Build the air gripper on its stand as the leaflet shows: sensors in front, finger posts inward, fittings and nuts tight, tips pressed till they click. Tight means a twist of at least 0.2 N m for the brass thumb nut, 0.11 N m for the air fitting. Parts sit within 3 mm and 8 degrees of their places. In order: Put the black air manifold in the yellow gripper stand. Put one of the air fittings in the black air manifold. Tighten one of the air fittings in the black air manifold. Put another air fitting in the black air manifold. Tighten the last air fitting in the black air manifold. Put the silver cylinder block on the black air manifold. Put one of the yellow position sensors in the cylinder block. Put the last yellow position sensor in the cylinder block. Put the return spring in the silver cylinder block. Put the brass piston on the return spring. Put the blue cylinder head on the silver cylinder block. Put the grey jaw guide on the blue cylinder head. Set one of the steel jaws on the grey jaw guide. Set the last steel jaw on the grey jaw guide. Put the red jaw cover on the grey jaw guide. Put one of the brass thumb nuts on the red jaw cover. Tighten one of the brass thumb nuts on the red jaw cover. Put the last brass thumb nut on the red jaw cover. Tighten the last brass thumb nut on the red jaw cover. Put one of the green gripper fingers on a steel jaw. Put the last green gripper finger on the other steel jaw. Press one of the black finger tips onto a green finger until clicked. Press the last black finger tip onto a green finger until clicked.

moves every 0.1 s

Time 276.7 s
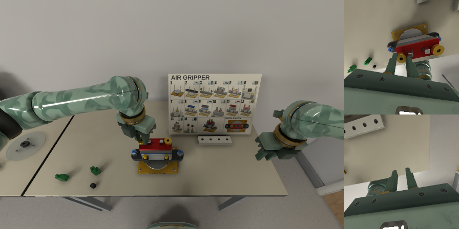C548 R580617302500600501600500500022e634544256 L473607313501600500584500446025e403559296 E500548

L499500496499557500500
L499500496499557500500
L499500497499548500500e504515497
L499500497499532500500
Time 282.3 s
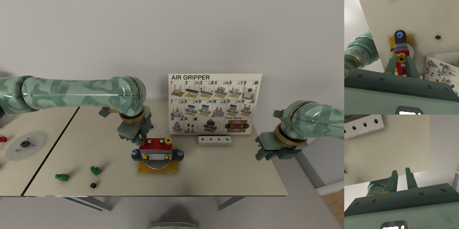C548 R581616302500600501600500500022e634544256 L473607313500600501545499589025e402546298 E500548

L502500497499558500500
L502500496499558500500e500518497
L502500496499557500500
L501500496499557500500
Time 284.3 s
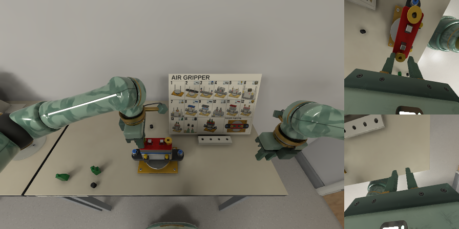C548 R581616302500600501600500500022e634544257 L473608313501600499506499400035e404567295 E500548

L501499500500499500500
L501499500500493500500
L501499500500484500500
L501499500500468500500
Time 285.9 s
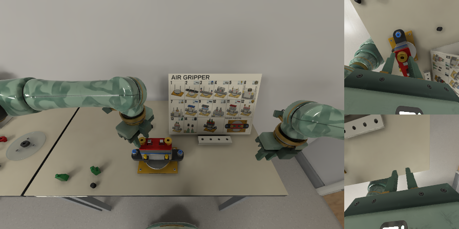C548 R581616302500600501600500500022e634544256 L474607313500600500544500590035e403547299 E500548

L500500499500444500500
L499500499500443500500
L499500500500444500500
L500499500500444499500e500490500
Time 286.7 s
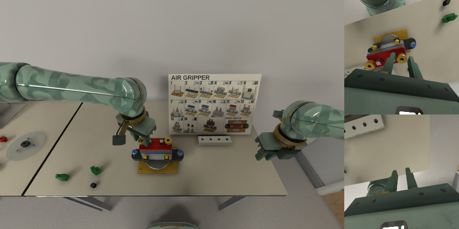C548 R581617302500600501600500500022e634544257 L473608313500600500411500546035e404536300 E500548

L500499499500476500500
L500499499500489500500
hold
hold
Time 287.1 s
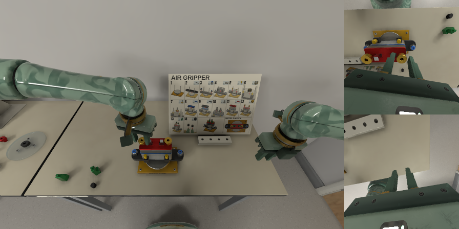C548 R581617302500600501600500500022e634544257 L473608313500600500403500525035e405534300 E500548

L500500500500500500465
hold
hold
hold
L500500499500501499500
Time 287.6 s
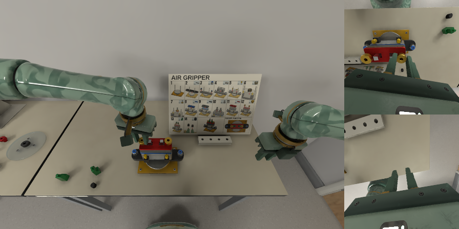C548 R581617302500600501600500500022e634544257 L473608313499600500403499525025e405534300 E500548

L500500499500507499500
L500500499500516500500
L501500499500533500500
L501500499500548500500
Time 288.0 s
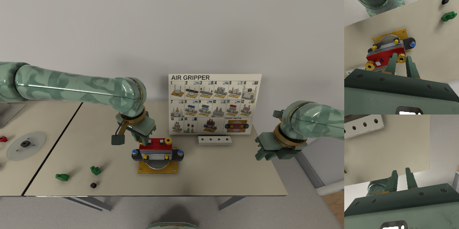C548 R581617302500600501600500500022e634544256 L473608313500600500417500556025e404536300 E500548

L501500499500555500500
L501500499500557500500e498516499
L502500498500558500500
L502499498500558500500
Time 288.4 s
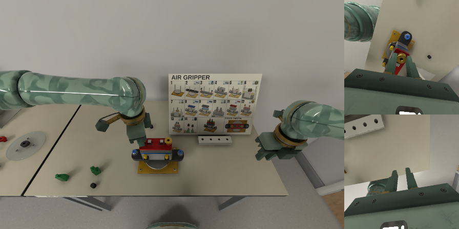C548 R581616302500600501600500500022e634544256 L473608313500600500475500597025e403542299 E500548

L502499497500557500500
L502499497499557500500
L502499496499557500500e499517498
L502499496499558499500
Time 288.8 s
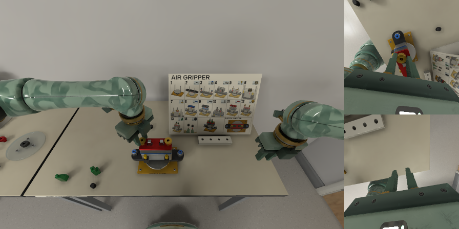C548 R581616302500600501600500500022e634544256 L473608313500600501554499584025e402548298 E500548

L502499495499557499500
L502500495499557500500
L502500495499558500500
L501500494499557500500
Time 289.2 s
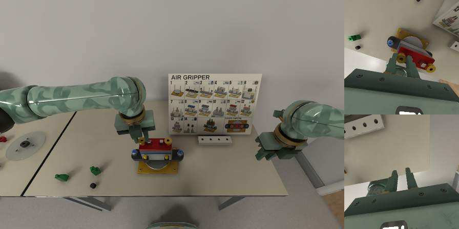C548 R581616302500600501600500500022e634544256 L473608313501600501600499506025e402553297 E500548

L501500494499557500500e502516497
L500500494498557501500e502517497
L500500494498557501500e503516497
L499500494499557501500e503515497
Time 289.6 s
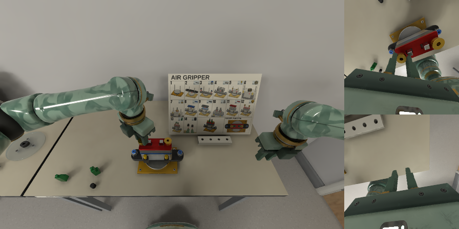C548 R580617302500600501600500500022e634544256 L473608313501600500579500439025e403560296 E500548

L499500495499558500500e503515496
L499500495499555501500e503514497
L498500495499541501500e502511497
L498500496499525501500
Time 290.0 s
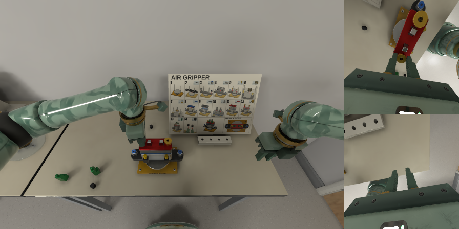C548 R580617302500600501600500500022e634544256 L474608313501600501513501401025e404566294 E500548

L498500496499512500500
hold
hold
L498500496499500501515
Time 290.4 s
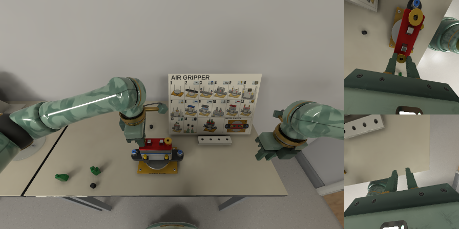C548 R580617302500600501600500500022e634544256 L474608313501600501506501400025e404567294 E500548

L498500496499500501509
hold
hold
L500500500499498500500
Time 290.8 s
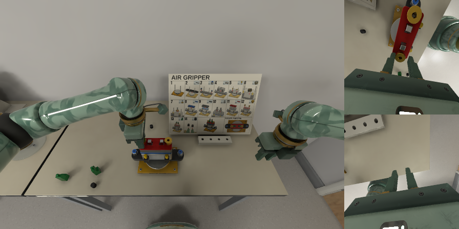C548 R581616302500600501600500500022e634544256 L473608313501600500506500400034e404567294 E500548

L501499500500488500500
L501498500501475500500
L501498500501460500500
L500500500500449499500
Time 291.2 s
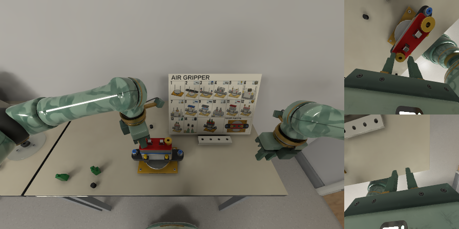C548 R581616302500600501600500500022e634544256 L474608313500600500548500412034e404563296 E500548

L499500500500444499500
L499499499500443500500e498487503
L500499499500444500500
L500499500500444500500
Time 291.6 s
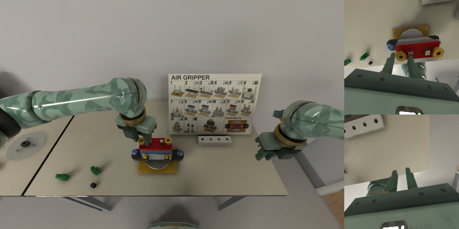C548 R581616302500600501600500500022e634544256 L474608313500600500597500476034e403558297 E500548

L500499500500443500500
L500499500500443500500
L500499500500444499500
L499499500500444499500
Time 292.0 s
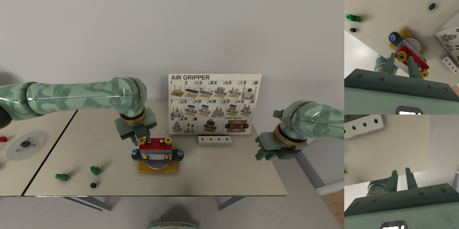C548 R581616302500600501600500500022e634544256 L474608313500600500588500548034e402551298 E500548

L499500499500444500500
L500500499500443500500e501489502
L500499499500444500500
L500499499500444499500
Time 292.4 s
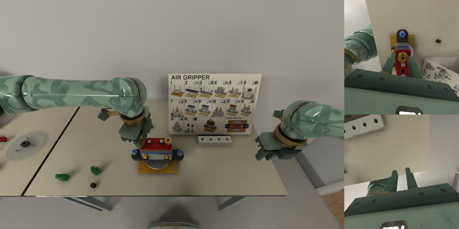C548 R581616302500600501600500500022e634544256 L473608312500600500514500599034e403545299 E500548

L500499500500443499500
L499500500500446500500
L499499500500454500500
L500499500500466500500
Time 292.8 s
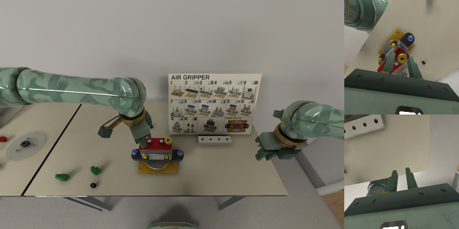C548 R581616302500600501600500500022e634544256 L473608313500600500450500586034e403540299 E500548

L500499499500482500500
L500500499500493500500
hold
hold
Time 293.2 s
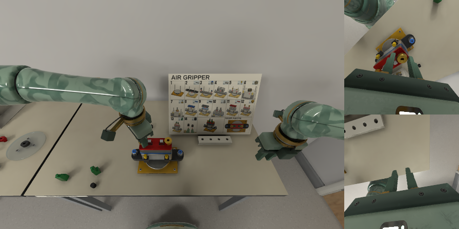C548 R581616302500600501600500500022e634544256 L473608312500600500436500577034e403538299 E500548

L500499500500501500466
hold
hold
hold
L501500498500501499500
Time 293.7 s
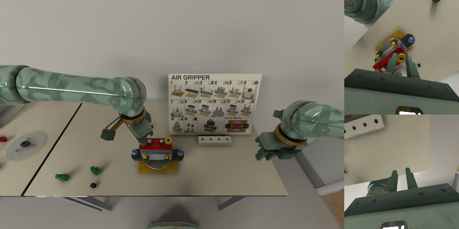C548 R581616302500600501600500500022e634544256 L473607313500600500436499577025e403538299 E500548

L501500498500507499500
L501500498499517500500
L501500498499534500500
L501500498499548500500
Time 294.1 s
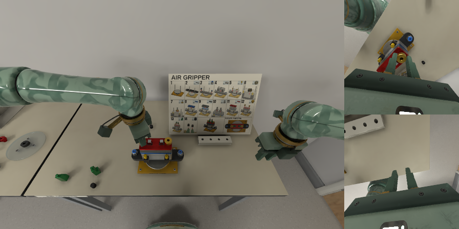C548 R581616302500600501600500500022e634544256 L473608313500600500458500591025e403540299 E500548

L502500497500555500500e497518498
L502500497500558500500
L502500497499558500500
L502500496499557500500
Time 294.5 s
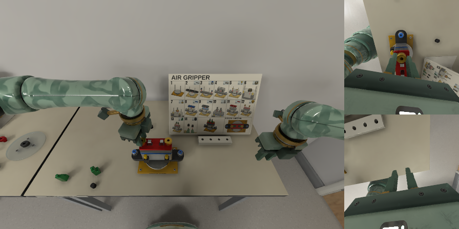C548 R581616302500600501600500500022e634544256 L473608313500600501537499593025e402546298 E500548

L502500496499558500500
L501500495499557500500
L501500495498558500500
L501500495498557500500
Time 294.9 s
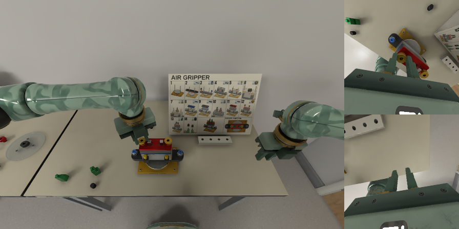C548 R581617302500600501600500500022e634544256 L473608313500600501593499536025e402552297 E500548

L501500495499558500500e501518497
L500500495499558500500e502517497
L500500494499558500500e502516497
L500500494499556500500e502515497
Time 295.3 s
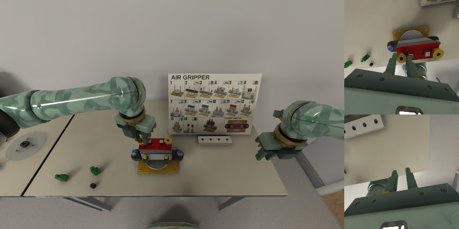C548 R580616302500600501600500500022e634544256 L473607313501600501589500455025e402558296 E500548

L499500495499549501500e503513497
L499500495499541501500e503511497
L499500495498535501500
L499500495498531500500
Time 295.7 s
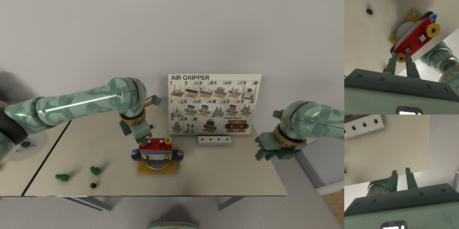C548 R580617302500600501600500500022e634544256 L473608313501600501552500415025e403563295 E500548

L499500495499528500500
L499500496499525500500
L500500496499521501500
L500500496499517500500
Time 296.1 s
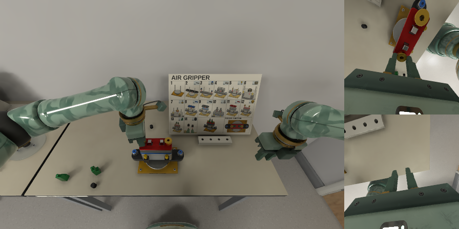C548 R581617302500600501600500500022e634544256 L473608313500600500516500401026e404565295 E500548

L501500496499511500500
hold
hold
L502500496499501499515
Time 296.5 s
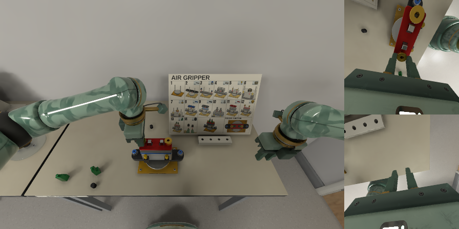C548 R581617302500600501600500500022e634544256 L473608313500600500507500400026e404566295 E500548

L502500496499501499511
hold
hold
L499498500
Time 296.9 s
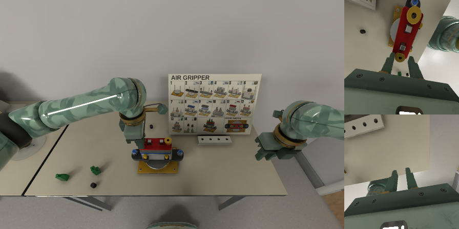C548 R581617302500600501600500500022e634544257 L473608313501600500506499400037e404566295 E500548

L499492500500500501500
L497485500501499501500
L492480499501497500500
L484481497500494500500
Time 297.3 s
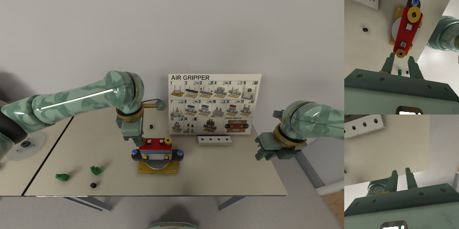C548 R580617302500600501600500500022e634544257 L472603313500600500508500400037e402561296 E500548

L470495492499488500500
L457511488499483500500
L447521486500480500500e455512459
L444524485500480500500
